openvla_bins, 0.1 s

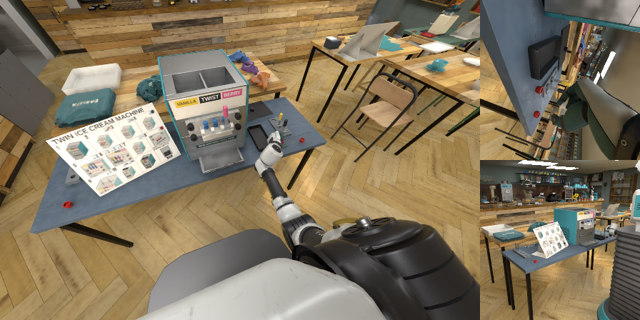R 226 -88 843, 77 0 64, -45 -72 53, 12, tips 15 28 124, 15 66 125, 6 44 74, -10 40 66, -21 39 60. Base. Head -20 52. Camera 1450, 1 -60 -80

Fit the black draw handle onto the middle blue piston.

129 128 130 127 131 130 29 128 128 128 128 128 128 128 128 128 128 128 128 128 128 128 128 128 128 128 128
